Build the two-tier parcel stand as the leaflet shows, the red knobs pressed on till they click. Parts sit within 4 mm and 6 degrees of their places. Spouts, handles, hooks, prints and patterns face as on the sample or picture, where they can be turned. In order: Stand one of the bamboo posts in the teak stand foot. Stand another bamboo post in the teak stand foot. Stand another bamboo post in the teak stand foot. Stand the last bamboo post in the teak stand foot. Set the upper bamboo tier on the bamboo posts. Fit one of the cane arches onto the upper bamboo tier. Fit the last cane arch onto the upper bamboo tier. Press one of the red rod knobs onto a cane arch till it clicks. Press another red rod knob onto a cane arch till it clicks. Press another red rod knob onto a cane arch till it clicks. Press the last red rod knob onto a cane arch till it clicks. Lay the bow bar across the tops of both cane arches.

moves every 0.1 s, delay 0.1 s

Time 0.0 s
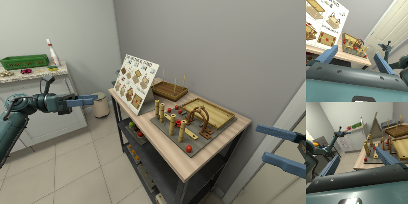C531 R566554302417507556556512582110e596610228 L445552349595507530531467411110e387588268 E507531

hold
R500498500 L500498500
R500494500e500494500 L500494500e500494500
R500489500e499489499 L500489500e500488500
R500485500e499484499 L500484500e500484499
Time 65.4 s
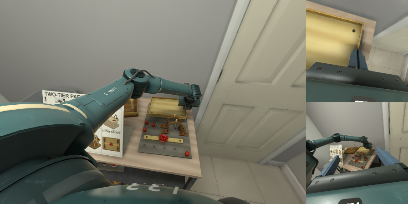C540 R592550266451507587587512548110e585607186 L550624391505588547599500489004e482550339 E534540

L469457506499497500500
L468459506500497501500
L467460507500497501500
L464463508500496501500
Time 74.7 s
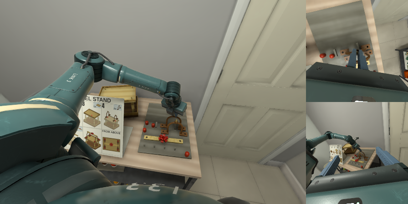C540 R592551266451507587587512548110e584607186 L529613362520593531583501444007e447538344 E534540

L491468503500496500500
L485470506500491500500
L478472509500486500500
L474472511500483500500
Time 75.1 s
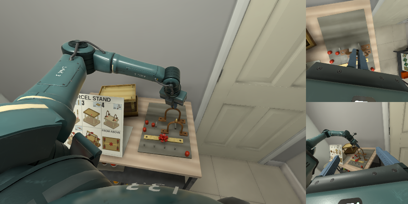C540 R592550266451507587587512548110e585606186 L525598364518593533586501450007e442531343 E534540

L471471512500482500500
L469471513500481500500
L469472513500481500500
L469474513500482500500e484490493
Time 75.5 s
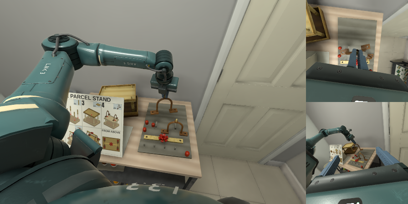C540 R592550266451507587587512548110e585607186 L513585369509593536597500475007e433527340 E534540

L467477513500482501500e482490492
L466480513500482501500
L465483514500482500500
L464486515500481500500
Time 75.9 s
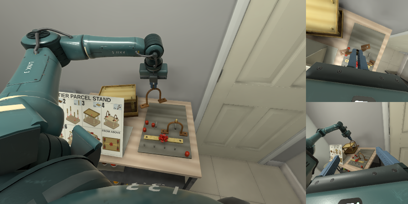C540 R592550266451507587587512548110e585607186 L498575374499593537600500503007e426524337 E534540

L463489515500481500500
L462492515500482500500
L460495516500482500500
L459498516500482500500
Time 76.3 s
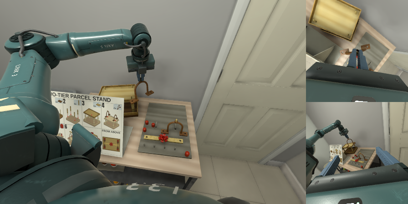C540 R592550266451507587587512548110e585607186 L481570380489593535595500531007e418525333 E534540

L459499516500482501500
L459500516500482501500
L459500515500482500500e488501492
L459500515500482500500
